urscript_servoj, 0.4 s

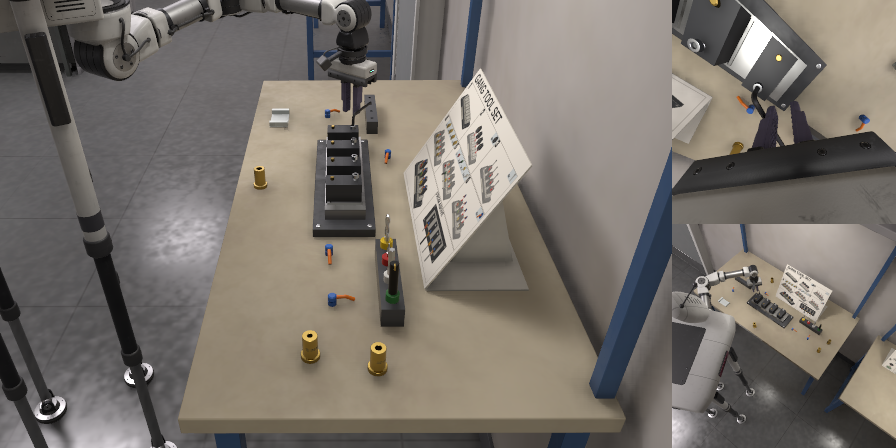R joints -31 98 90 94 82 90 91, 757 -148 984, 0 0 -100, -44 90 0, 19. Torso joints 677. Base. Camera 122 -1378 1610, 35 74 -57, 90 -44 0
servoj([-0.5489, 1.7088, 1.5701, 1.6488, 1.4330, 1.5648, 1.5876])
rq_move(210)
set_torso([0.677])
set_base([0.000, 0.000, 0.0000])

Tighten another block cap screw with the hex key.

servoj([-0.5221, 1.7329, 1.5494, 1.6131, 1.4110, 1.5881, 1.5901])
set_base([0.000, 0.000, 0.0001])
